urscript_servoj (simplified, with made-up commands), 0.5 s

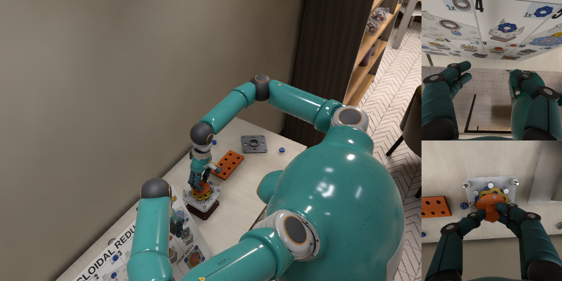R joints 98 31 -76 98 89 -84 -3, 411 36 138, 3 4 -100, 0 100 4, 16, tips 0 -18 145, 12 15 147, -12 16 147. L joints 130 102 -115 133 -74 79 -40, 313 322 218, -1 0 -100, 0 -100 0, 73, tips 0 46 146, 12 -44 147, -12 -45 147. Torso joints 473. Base. Camera -83 642 1082, 43 -59 -69, -82 -58 -2
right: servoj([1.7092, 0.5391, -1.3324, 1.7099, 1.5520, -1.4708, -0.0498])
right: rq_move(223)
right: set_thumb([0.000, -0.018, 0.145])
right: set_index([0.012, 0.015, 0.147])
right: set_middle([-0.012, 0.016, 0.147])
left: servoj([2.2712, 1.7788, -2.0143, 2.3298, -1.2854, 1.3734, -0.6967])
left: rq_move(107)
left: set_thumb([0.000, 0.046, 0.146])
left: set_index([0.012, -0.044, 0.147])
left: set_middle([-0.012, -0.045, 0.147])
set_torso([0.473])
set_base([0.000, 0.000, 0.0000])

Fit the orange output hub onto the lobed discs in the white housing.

right: servoj([1.6927, 0.5327, -1.3437, 1.7068, 1.5330, -1.4586, -0.0503])
right: rq_move(252)
right: set_thumb([0.000, -0.012, 0.144])
right: set_index([0.012, 0.011, 0.145])
right: set_middle([-0.012, 0.012, 0.145])
left: set_index([0.012, -0.045, 0.147])
left: set_middle([-0.012, -0.044, 0.147])
